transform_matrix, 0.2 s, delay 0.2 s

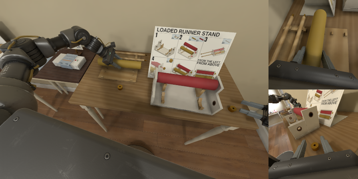R 516 -426 51, 34 89 -29, 93 -36 0, 48. L 639 298 38, 32 -57 -76, -95 -17 -27, 53. Base. Camera 121 23 526, 56 18 -81, 31 -95 0
right matrix: 0.104 0.934 0.343 0.516 0.275 -0.358 0.892 -0.426 0.956 0.002 -0.293 0.051; gripper: 0.048
left matrix: -0.028 -0.948 0.318 0.639 -0.805 -0.167 -0.569 0.298 0.592 -0.272 -0.759 0.038; gripper: 0.053
base: 0.000 0.000 0.000

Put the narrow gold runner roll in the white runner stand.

right matrix: 0.102 0.935 0.340 0.516 0.274 -0.355 0.894 -0.426 0.956 0.002 -0.292 0.051
left matrix: -0.026 -0.954 0.300 0.612 -0.802 -0.159 -0.576 0.268 0.597 -0.255 -0.761 0.113; gripper: 0.047
